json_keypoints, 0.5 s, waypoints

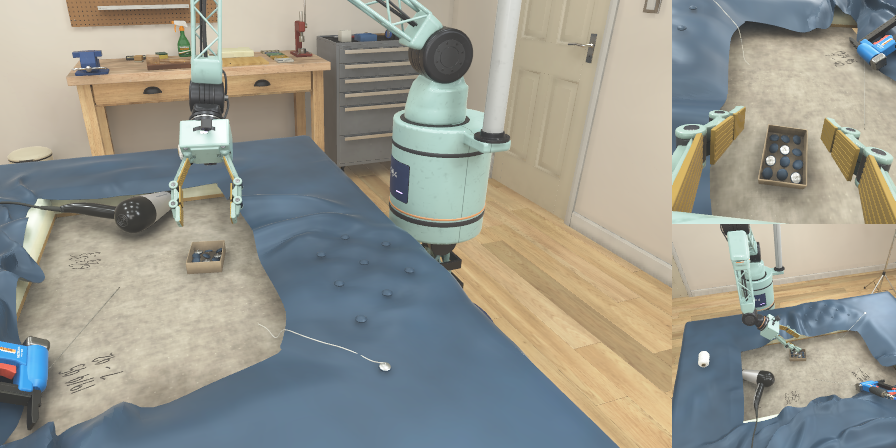R 704 170 872, 15 75 -64, 98 -21 -1, 110. Base. Camera 765 1291 1375, -29 -85 -44, -95 32 -1
{"arm": {"points": [685.6, 79.9, 949.2, 640.6, 183.4, 872.6, 767.6, 156.8, 871.9]}, "base": [0.0, 0.0, 0.000]}

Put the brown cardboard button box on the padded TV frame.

{"arm": {"points": [691.5, 63.3, 902.9, 647.5, 165.7, 824.1, 774.3, 137.7, 823.9]}, "base": [-0.1, 0.2, 0.000]}
